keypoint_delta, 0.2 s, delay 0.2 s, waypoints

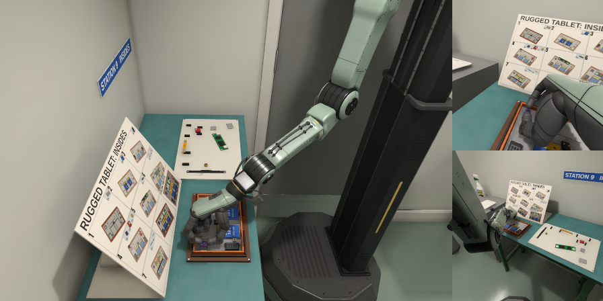R -45 744 534, -13 88 -46, -99 -15 0, 3, tips 22 40 129, 24 69 131, 8 55 76, -13 52 67. Camera 761, 2 61 79, 100 -3 0

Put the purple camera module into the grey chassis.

R500502499496499500504500500t501506498i501494497m500499501r500500500
